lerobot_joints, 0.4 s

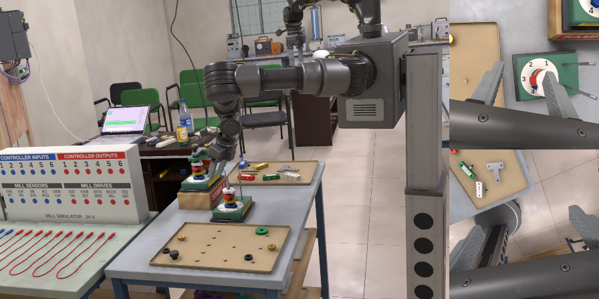R joints -26 140 34 100 -77 42 131, 469 -426 488, 0 0 -100, 0 -100 0, 110. L joints 100 41 -120 114 -53 -26 -29, 559 265 194, 44 -6 -90, -12 -99 0, 51. Torso joints 831. Base. Camera -281 1692 746, 47 -84 -27, -88 -45 -12
{"right_j1.pos": -26.5, "right_j2.pos": 139.7, "right_j3.pos": 33.5, "right_j4.pos": 100.0, "right_j5.pos": -76.8, "right_j6.pos": 41.6, "right_j7.pos": 131.2, "right_grip.pos": 100, "left_j1.pos": 99.9, "left_j2.pos": 40.6, "left_j3.pos": -119.8, "left_j4.pos": 114.3, "left_j5.pos": -53.2, "left_j6.pos": -25.7, "left_j7.pos": -29.1, "left_grip.pos": 47, "t1.pos": 831.0, "forward.pos": 0.0, "left.pos": 0.0, "turn_left.pos": 0.0}

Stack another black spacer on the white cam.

{"right_j1.pos": -26.5, "right_j2.pos": 139.8, "right_j3.pos": 33.5, "right_j4.pos": 99.9, "right_j5.pos": -76.9, "right_j6.pos": 41.7, "right_j7.pos": 131.1, "right_grip.pos": 100, "left_j1.pos": 99.3, "left_j2.pos": 50.5, "left_j3.pos": -120.4, "left_j4.pos": 106.2, "left_j5.pos": -49.3, "left_j6.pos": -20.8, "left_j7.pos": -40.8, "left_grip.pos": 43, "t1.pos": 830.8, "forward.pos": 0.0, "left.pos": 0.0, "turn_left.pos": 0.0}
